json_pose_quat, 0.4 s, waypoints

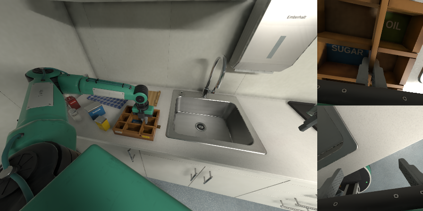R 611 -388 217, 0 0 -100, 0 -100 0, 110. L 447 317 46, 1 0 -100, 31 -95 0, 7. Base. Camera 128 40 557, 64 36 -68, 49 -87 0
{"right": {"position": [0.611, -0.388, 0.217], "rotation": [0.001, -1.000, 0.000, 0.001], "gripper": 0.110}, "left": {"position": [0.447, 0.317, 0.046], "rotation": [0.001, -0.988, -0.156, -0.004], "gripper": 0.007}, "base": [0.000, 0.000, 0.000]}

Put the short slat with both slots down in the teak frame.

{"left": {"position": [0.447, 0.317, 0.032], "rotation": [0.001, -0.988, -0.152, -0.004], "gripper": 0.000}}
